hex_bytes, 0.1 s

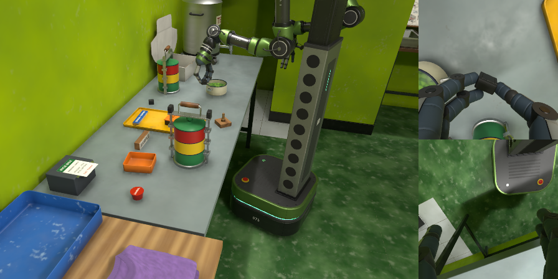R 517 654 2012, 0 100 0, -56 0 -83, 126, tips 0 -75 146, 12 74 147, -12 74 147. L -11 630 1621, 0 100 0, -74 -1 -67, 17, tips 0 17 144, 12 -21 147, -12 -13 145. Base. Camera 1566, 2 52 85, 100 -3 0

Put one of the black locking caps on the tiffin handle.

80080080080080080000080080080080080080080080080071487F73F7FD8018C3FB8800800800800800800800800800800800800
